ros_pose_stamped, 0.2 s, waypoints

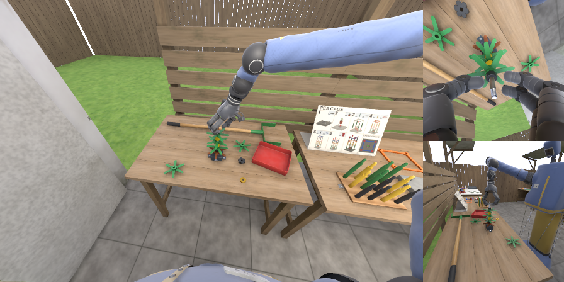R 712 -29 236, 14 30 -94, -66 74 13, 33, tips 0 -29 159, 15 28 160, -15 27 160. Base. Head 1 43. Camera 139 -3 689, 73 2 -68, 2 -100 0
pose: {position: {x: 0.7117, y: -0.0287, z: 0.2357}, orientation: {x: -0.343, y: 0.924, z: 0.117, w: 0.120}}
gripper: {position: 0.0335}
thumb: {thumb_x: 0.0000, thumb_y: -0.0287, thumb_z: 0.1587}
index: {index_x: 0.0152, index_y: 0.0277, index_z: 0.1600}
middle: {middle_x: -0.0152, middle_y: 0.0270, middle_z: 0.1603}
base: {forward: 0.0000, left: 0.0000, turn_left: 0.000}
head: {pan: 0.022, tilt: 0.750}

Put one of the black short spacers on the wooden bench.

pose: {position: {x: 0.7191, y: -0.0225, z: 0.2191}, orientation: {x: -0.336, y: 0.926, z: 0.119, w: 0.124}}
gripper: {position: 0.0290}
thumb: {thumb_x: 0.0000, thumb_y: -0.0247, thumb_z: 0.1587}
index: {index_x: 0.0152, index_y: 0.0236, index_z: 0.1600}
middle: {middle_x: -0.0152, middle_y: 0.0220, middle_z: 0.1603}
base: {forward: 0.0000, left: -0.0001, turn_left: 0.000}
head: {pan: 0.020, tilt: 0.751}
